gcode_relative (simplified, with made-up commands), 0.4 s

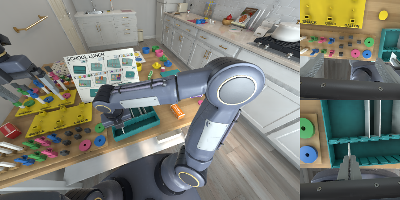R 310 36 90, 11 1 -99, 9 -100 0, 2. L 401 274 297, 0 0 -100, 0 -100 0, 110. Base. Head -19 49. Camera 46 -24 543, 62 -21 -75, -32 -95 0

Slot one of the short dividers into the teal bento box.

T1 G91 G1 X-0.2 Y-0.3 Z-6.0 A-0.1 B0.9 C0.0 S1.1
